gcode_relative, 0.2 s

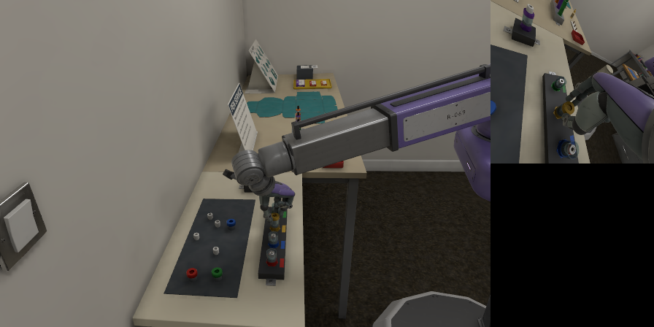R 625 197 66, 0 0 -100, -44 -90 0, 24, tips 14 27 122, 24 66 123, 6 66 123, -8 28 65, -17 31 57. Base. Camera 423 1030 671, 28 -84 -46, -96 -29 -6

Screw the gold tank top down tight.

G91 G1 X0.6 Y-0.5 Z0.0 A0.1 B0.2 C22.2 S30.2
M100 (thumb) 0.0 -1.5 -0.1
M100 (index) 0.0 1.7 0.0
M100 (middle) 0.0 1.6 0.0
M100 (ring) 0.5 0.0 2.0
